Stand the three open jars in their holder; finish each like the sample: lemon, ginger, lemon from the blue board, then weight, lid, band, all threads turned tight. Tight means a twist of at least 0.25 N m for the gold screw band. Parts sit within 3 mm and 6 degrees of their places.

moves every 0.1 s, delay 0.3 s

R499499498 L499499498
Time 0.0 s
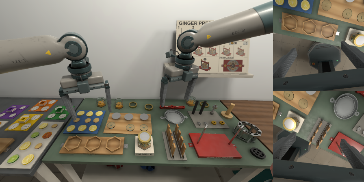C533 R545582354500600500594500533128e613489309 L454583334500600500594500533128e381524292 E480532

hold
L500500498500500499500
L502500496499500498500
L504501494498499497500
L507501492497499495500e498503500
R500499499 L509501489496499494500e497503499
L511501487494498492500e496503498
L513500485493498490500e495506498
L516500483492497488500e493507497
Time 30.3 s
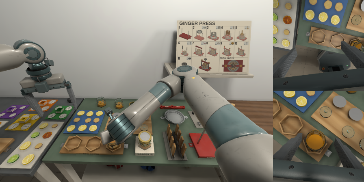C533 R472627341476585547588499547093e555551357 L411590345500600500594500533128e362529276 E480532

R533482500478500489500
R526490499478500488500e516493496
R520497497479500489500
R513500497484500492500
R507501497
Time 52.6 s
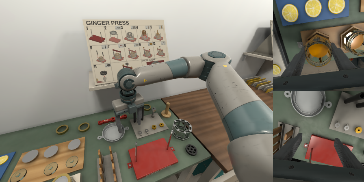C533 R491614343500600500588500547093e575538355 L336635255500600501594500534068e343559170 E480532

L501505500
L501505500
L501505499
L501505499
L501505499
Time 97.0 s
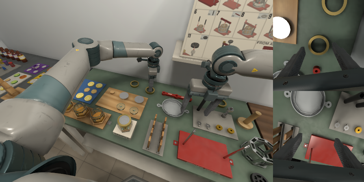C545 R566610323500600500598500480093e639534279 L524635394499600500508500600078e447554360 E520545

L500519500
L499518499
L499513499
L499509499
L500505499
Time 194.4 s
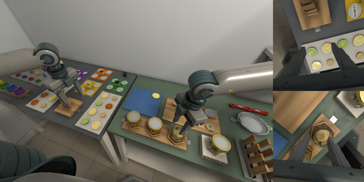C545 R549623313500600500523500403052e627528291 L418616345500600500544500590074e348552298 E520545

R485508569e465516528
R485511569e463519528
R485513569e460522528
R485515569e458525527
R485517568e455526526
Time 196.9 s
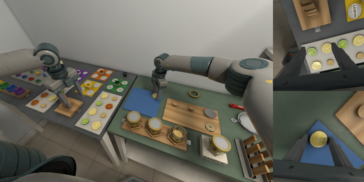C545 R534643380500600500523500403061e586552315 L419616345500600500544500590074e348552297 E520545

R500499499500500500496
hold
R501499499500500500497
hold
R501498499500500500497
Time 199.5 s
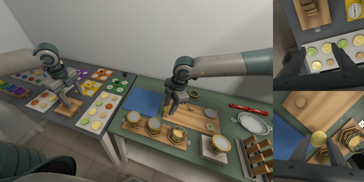C545 R544624335500600501523501403048e616531300 L418616345500600500544500590074e348552298 E520545

R511502449
R508509464
R505514479
R502512491
hold
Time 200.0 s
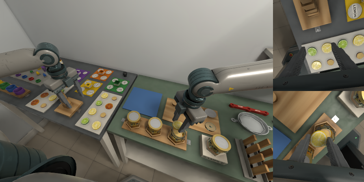C545 R549622311499600501523501403048e626526291 L418616345500600500544500590074e348552298 E520545

hold
hold
hold
hold
hold
hold
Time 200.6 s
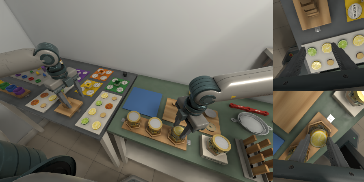C545 R550626308500600500523500403048e628529290 L418616345500600500544500590074e348552298 E520545

R500499498500500499513
hold
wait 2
R502499499
R508495500
R517491503
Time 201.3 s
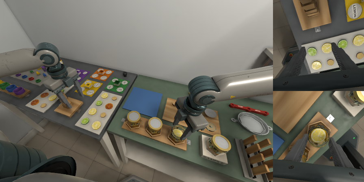C545 R550625308500600500523500403061e627529291 L418616345500600500544500590074e348552298 E520545

R531491507e522495477
R545494510500500501497e531499467
R556498512e535502461
R562502514500500500497
R563505515
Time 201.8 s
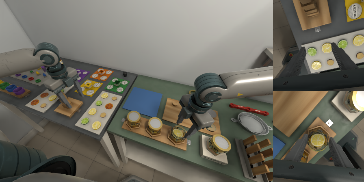C545 R556623309500600500523500403059e631528287 L418616345500600500544500590074e348552298 E520545

R563507515501500499497
R562510514
R561511513501500500497e522511467
R555512512
R547512510500500499497
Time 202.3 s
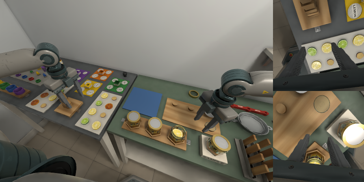C545 R580625316500600500524500403052e645530271 L418616345500600500544500590074e347552298 E520545

R535511508500500499500
R525510505500500499497
R515507503
R507503501501500500497
hold
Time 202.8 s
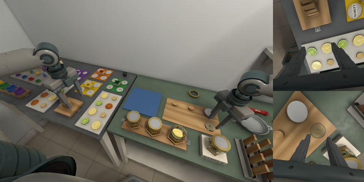C545 R600630321500600500524500403043e652535260 L418616345500600500544500590074e347552298 E520545

R500500499500500500497
hold
R500499499500500500497
hold
R500502499500500500496
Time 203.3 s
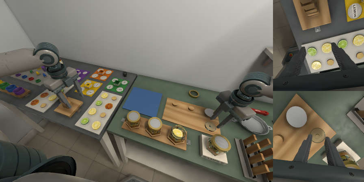C545 R602631321500600500524500403037e653536258 L418616345500600500544500590074e347552298 E520545

R498509500
R497516500
R497521500
R499521500
R500518500
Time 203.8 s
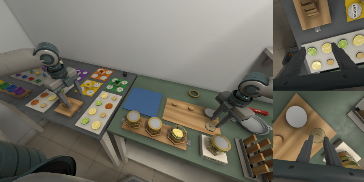C545 R602633322500600500524500403030e653537259 L418616345500600500544500590074e347552298 E520545

R500512499
R500506499
hold
hold
R500500499
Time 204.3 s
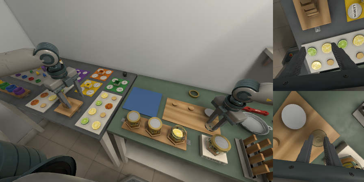C545 R601640322500600500524500403030e652541261 L418616345500600500544500590074e347552298 E520545

R500500499500500500480
hold
hold
hold
hold
hold
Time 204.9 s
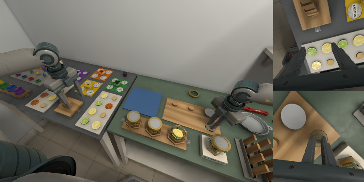C545 R601641322500600500524500403015e652541262 L418616345500600500544500590074e347552298 E520545

R497490498
R491480496e498486501
R476469493501500500500
R462465489
R449465485
R443467483
R439471482e475478531
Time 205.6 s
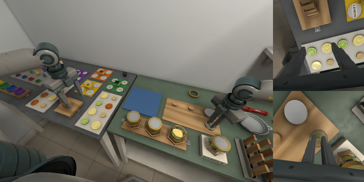C545 R597635321500600500524500403015e652538262 L418616345500600500544500590074e347552298 E520545

R437474482
R436478481
R437482481
R442489482
R449496484e465492535
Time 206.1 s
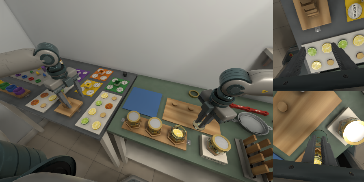C545 R573622315500600501524501403015e644529272 L418616345500600500544500590074e348552298 E520545

R463504488
R477509492
R489509495
hold
hold
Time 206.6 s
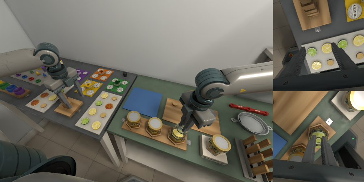C545 R552620309501600500524500403015e630524286 L418616345500600500544500590074e348552298 E520545

hold
hold
R500501500
R501503500
R501505500
R501505499
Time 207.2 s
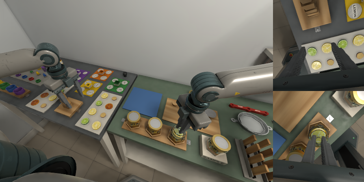C545 R550622308500600500524500403015e628526289 L418616345500600500544500590074e348552298 E520545

R500505499
R500506498
R500506498
R501506499
R501506499
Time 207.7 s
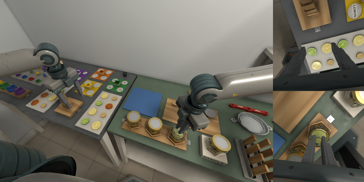C545 R550624308500600500524500403015e628527289 L418616345500600500544500590074e348552298 E520545

R501506499
R500506498
R500506498
R500506499
R501506499
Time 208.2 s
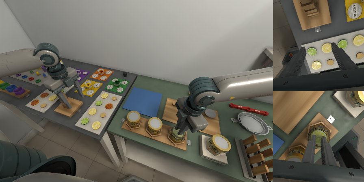C545 R550627308500600500524500403015e628530290 L418616345500600500544500590074e348552298 E520545

R501504499
hold
R500500499500500500512
hold
hold
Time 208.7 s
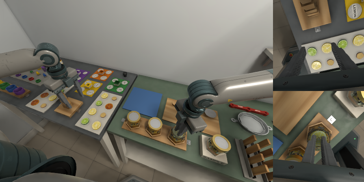C545 R550630308500600500524500403015e628532291 L418616345500600500544500590074e348552298 E520545

hold
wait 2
R502489499
R506480501500499500500e503484492
R522477510500497500500
R539481520500494500540
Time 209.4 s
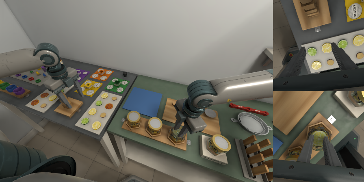C545 R550630308500600500524500403027e628532291 L418616345500600500544500590074e348552298 E520545

R554488529500492500540
R562494532500491500534
R564499533500490500500e528506469
R564502533501490500500
R564504533501490499500
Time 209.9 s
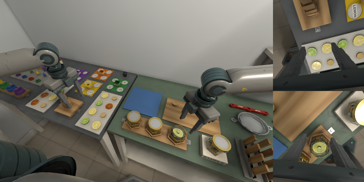C545 R563622315500600500530500405072e635527283 L419616345500600500544500590074e348552298 E520545

R564506533501490499500
R564509533500490499500
R562512532501491499500
R556514529501491499500e506513495
R548516525501490499500
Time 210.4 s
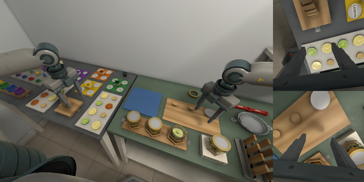C545 R588624329500600500543500410072e645531272 L418616345500600500544500590074e348552298 E520545

R536516519501490499500
R525515513501491500500
R514510507501493500500
R507505503
hold
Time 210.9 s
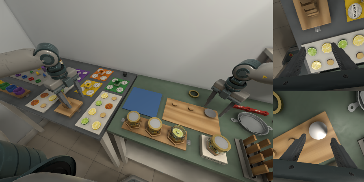C545 R608630340500600500555500417072e648537269 L418616345500600500544500590074e347552298 E520545

R501500499500500499500
hold
hold
R499505500
R497511500
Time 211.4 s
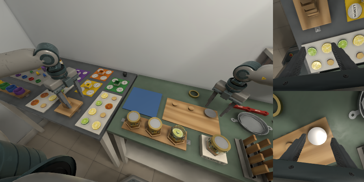C545 R611632342500600500559500419072e648539269 L418616345500600500544500590074e347552298 E520545

R497517500
R498518500
R499516500
R500513499
hold
